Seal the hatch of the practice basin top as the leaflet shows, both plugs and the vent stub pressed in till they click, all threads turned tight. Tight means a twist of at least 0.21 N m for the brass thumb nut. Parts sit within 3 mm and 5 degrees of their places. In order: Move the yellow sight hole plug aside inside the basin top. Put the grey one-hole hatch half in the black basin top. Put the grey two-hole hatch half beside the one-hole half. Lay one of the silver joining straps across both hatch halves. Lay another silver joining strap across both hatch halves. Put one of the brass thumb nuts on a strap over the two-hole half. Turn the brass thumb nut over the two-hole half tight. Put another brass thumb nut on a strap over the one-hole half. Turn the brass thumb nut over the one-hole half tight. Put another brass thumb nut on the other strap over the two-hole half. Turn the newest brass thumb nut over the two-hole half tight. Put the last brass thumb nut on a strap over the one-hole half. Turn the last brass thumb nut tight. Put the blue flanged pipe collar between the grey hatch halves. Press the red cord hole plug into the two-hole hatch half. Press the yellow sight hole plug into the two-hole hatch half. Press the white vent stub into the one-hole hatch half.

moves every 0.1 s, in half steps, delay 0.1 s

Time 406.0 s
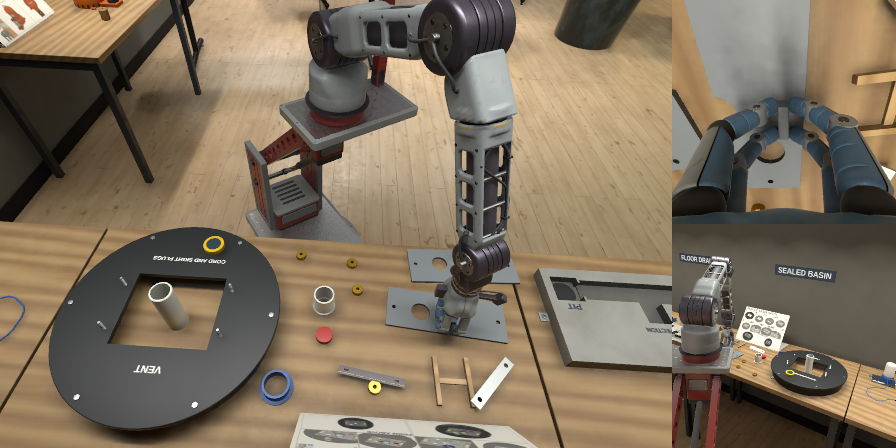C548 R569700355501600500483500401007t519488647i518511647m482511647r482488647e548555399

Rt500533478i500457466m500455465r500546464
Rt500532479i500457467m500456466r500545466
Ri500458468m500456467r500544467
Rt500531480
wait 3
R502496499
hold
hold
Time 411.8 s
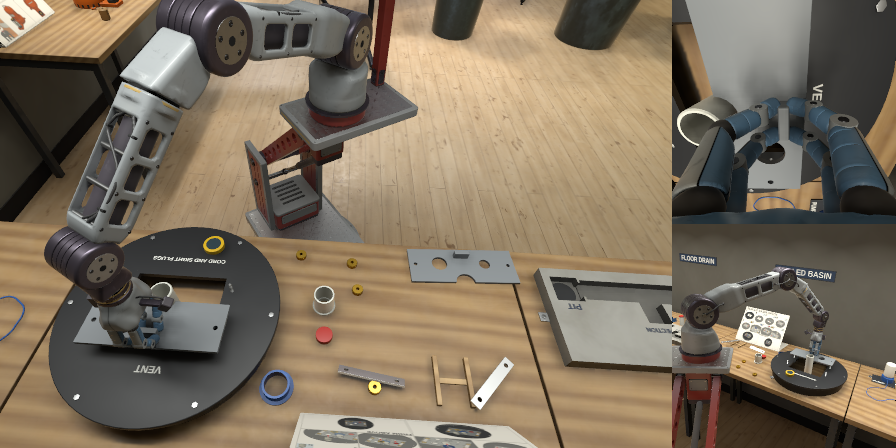C548 R409676337501600501493501400005t519490646i518510646m482510646r482489646e451560402

R500514503503500500500
R500514503
R500514500
R500514500
R499518498
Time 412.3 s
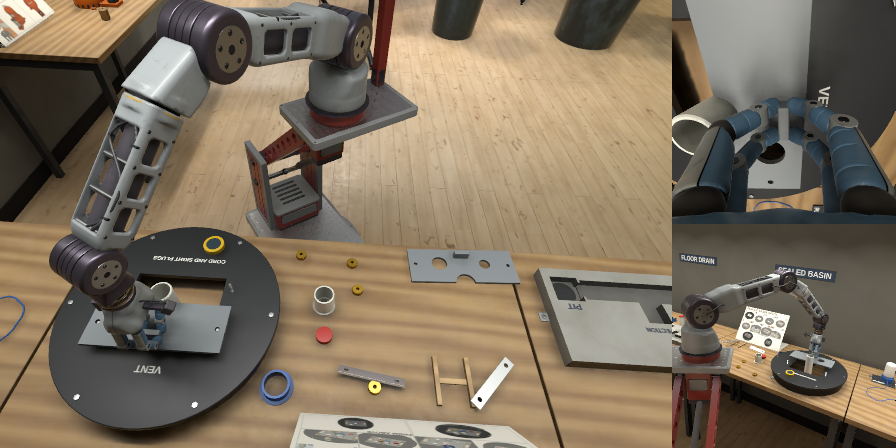C548 R409680338501600503494503400005t519490646i518510646m482510646r482489646e451563401

R500520500
R500520500
R502516499
R500512500
hold
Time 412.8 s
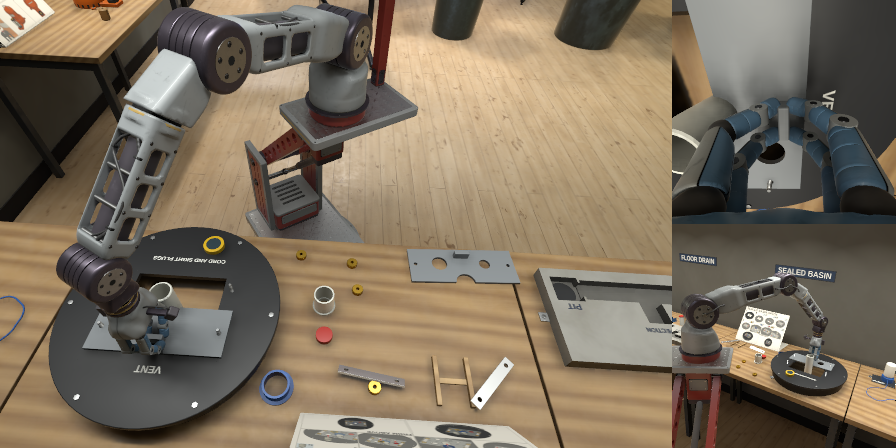C548 R409685338501600503494503400005t519490646i518510646m482510646r482489646e450566401

R499500498
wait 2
R500500500t500524486i500465477m500465478r500536477
Rt500509496i500487494m500487494r500514494
Rt500499500i500500501m500500501r500500501
Ri500501500m500501500r500499500
hold
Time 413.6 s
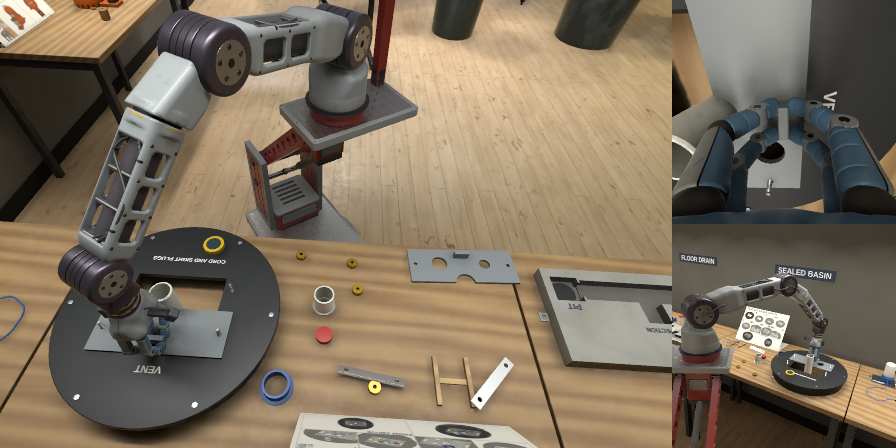C548 R409686338501600503494503400008t519487646i518512647m482512647r482487647e450566401

R500502500t500500499i500500499m500500499r500500499
Rt500498499i500502499m500502499r500499499
Rt500493499i500507499m500508499r500493499
Rt500492500i500509500m500509500r500492499
Rt500495501i500506501m500506501r500494500
Rt500499501r500498501
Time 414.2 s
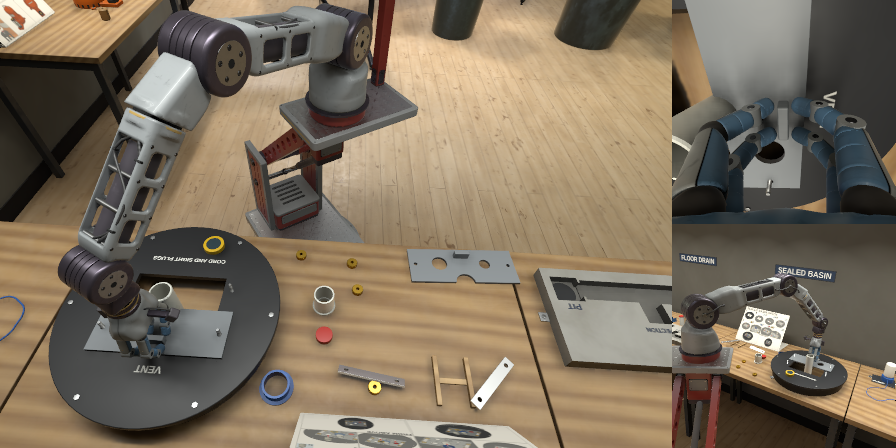C548 R409686338501600503494503400023t519480646i518519646m482519646r482481646e450567400

hold
Rr500501500
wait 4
R500502500
hold
hold
hold
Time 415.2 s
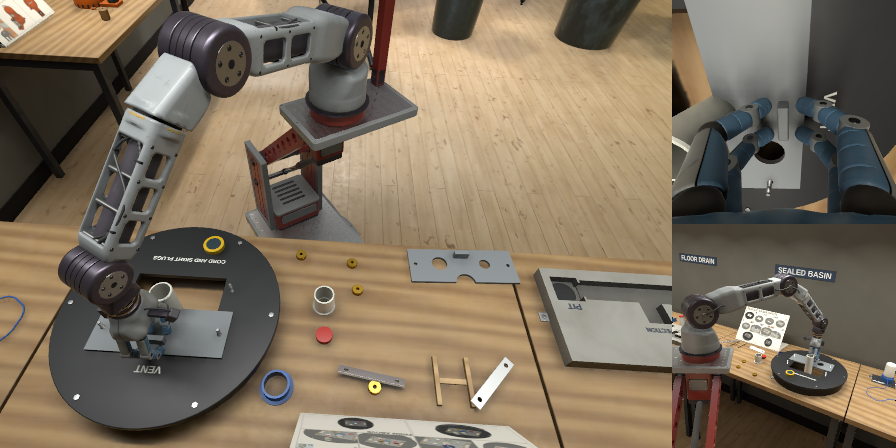C548 R409686338501600503494503400024t519480647i518520647m482520647r482480646e450567400

R500484500
R501468502
R507446502497500502500
R516438508492502503500
R537434514486506508500
R557442524480508510500
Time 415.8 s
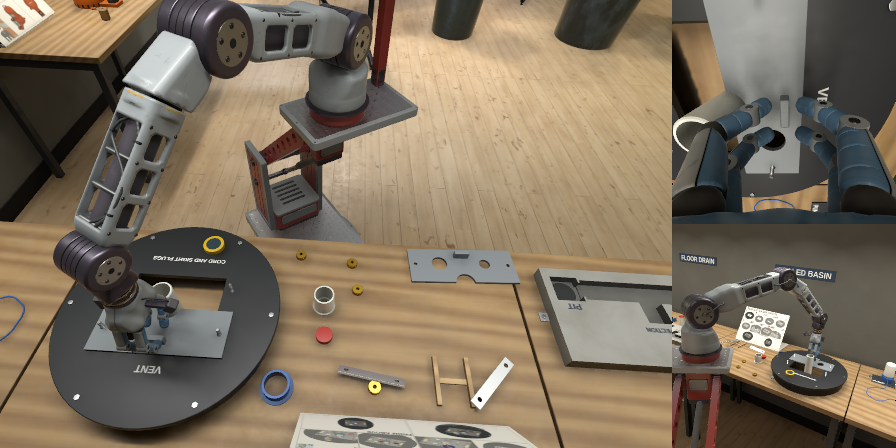C548 R411675339499600499493499400024t519480647i518520647m482520647r482480646e454552404

R583460534471510512500
R597478543465510514500
R605496547461508512500
R604508546462506510500
R605516547462506507500
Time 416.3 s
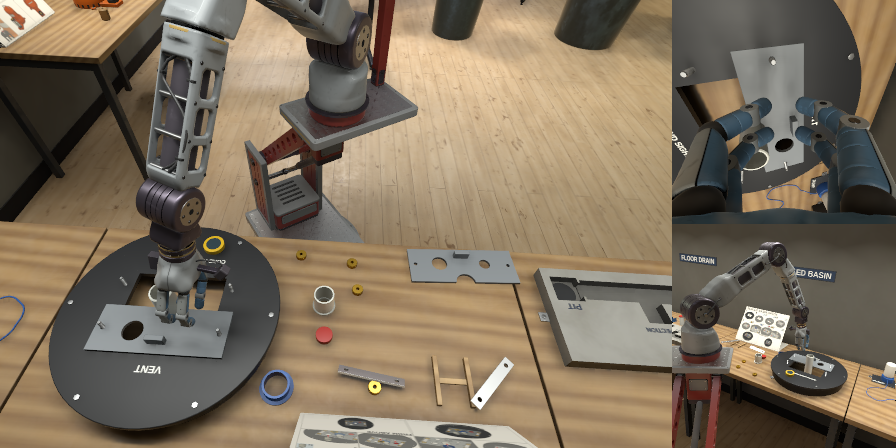C548 R434668347486595472487470405024t519480647i518520647m482520647r482480646e468529412

R614516548461506505500
R621516548461504502500
R618516550466502499500
R615516550472498494500
R615514547481496489500
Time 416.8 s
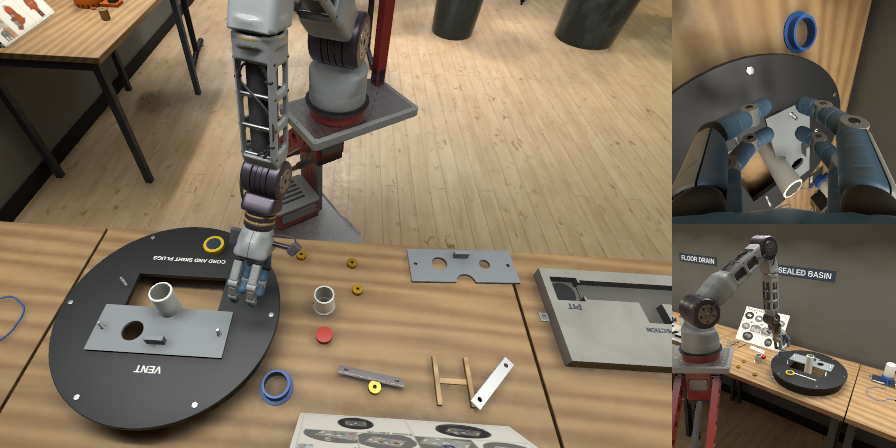C548 R463672358481581445484442420024t519480647i518520647m482520647r482480646e481528408

R614514545489496486500
R614516545493496485500
R614516545496494485500
R614514545499490486500
R613514547508490484500
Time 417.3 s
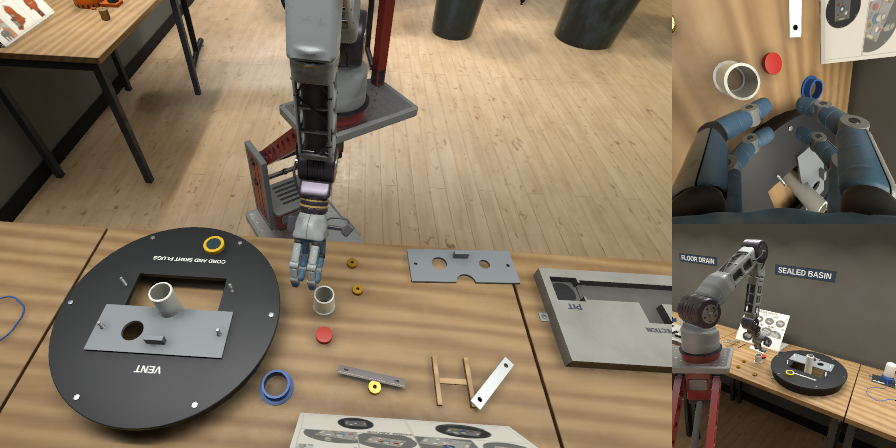C548 R493675369493578438480438424024t519480647i518520647m482520647r482480646e499532402

R613514544519490485500
R614512543523490487500
R614514543520488487500
R614514545516488488500
R614514545514488489500
